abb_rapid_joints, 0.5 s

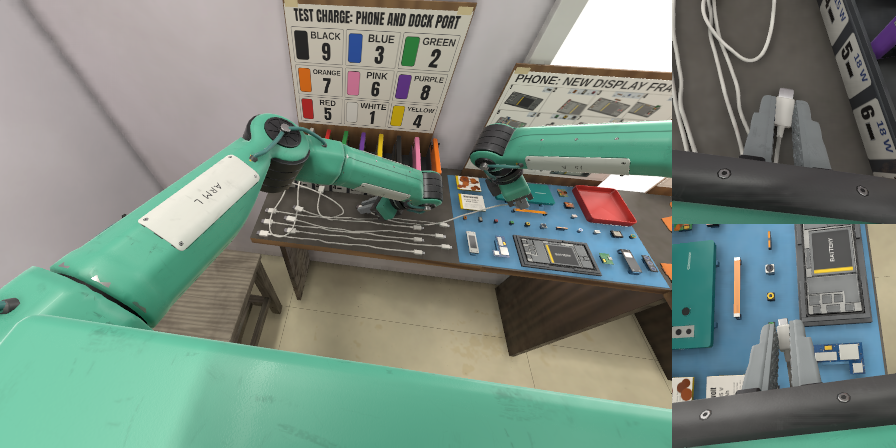R joints 102 38 -126 95 -110 94 -37, 622 -383 129, 5 -67 -74, -100 -9 1, 11. L joints 82 -11 -121 60 -110 97 -36, 644 -4 21, 26 66 -71, 93 -37 -1, 15. Torso joints 651. Base. Camera 130 8 632, 58 8 -81, 14 -99 0
T_ROB_R: MoveAbsJ [101.8,38.4,-126.0,95.1,-109.6,93.8,-37.0], vmax, fine, tool0;
T_ROB_R: g_MoveTo 10.6;
T_ROB_L: MoveAbsJ [82.3,-10.6,-120.5,59.5,-109.5,96.8,-36.0], vmax, fine, tool0;
T_ROB_L: g_MoveTo 14.8;
Set_torso [650.7];
Set_base [0.0,0.0,0.0];

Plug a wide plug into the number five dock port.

T_ROB_R: MoveAbsJ [100.8,47.5,-115.8,100.8,-99.1,78.0,-54.0], vmax, fine, tool0;
T_ROB_R: g_MoveTo 0.0;
T_ROB_L: MoveAbsJ [93.0,-4.7,-121.6,86.0,-117.0,90.8,-41.2], vmax, fine, tool0;
T_ROB_L: g_MoveTo 0.0;
